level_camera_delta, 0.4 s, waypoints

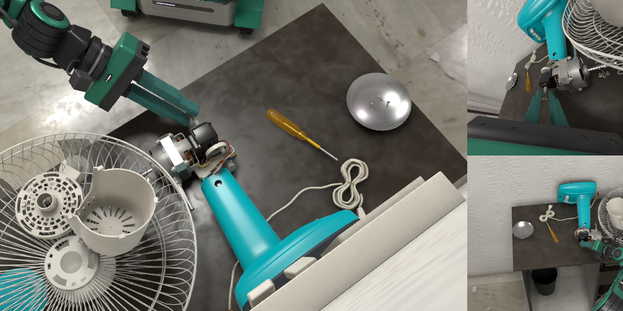R -85 844 392, 79 55 -27, -61 71 -36, 18. Camera 901, 0 94 35, 100 0 0

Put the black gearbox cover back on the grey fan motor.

R499500499499500500515
